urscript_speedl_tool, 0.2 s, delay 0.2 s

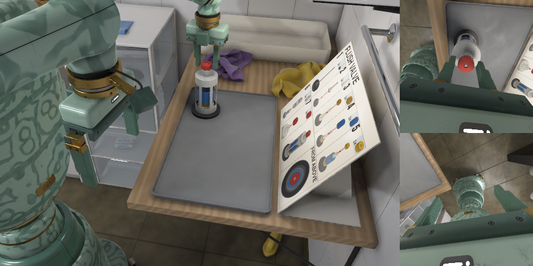R -135 380 395, 0 100 0, -38 0 -93, 110. L 22 524 923, 0 100 -1, 93 0 -36, 44. Base. Camera 1503, 0 65 76, 100 0 0

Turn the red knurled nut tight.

speedl(in_tool([0.000, 0.000, 0.000, 0.00, 0.00, 0.00]), a=5) # right
rq_move(0) # right
speedl(in_tool([-0.003, -0.004, 0.003, 0.01, 0.01, -0.02]), a=5) # left
rq_move(246) # left
set_base([0.000, 0.000, 0.00])
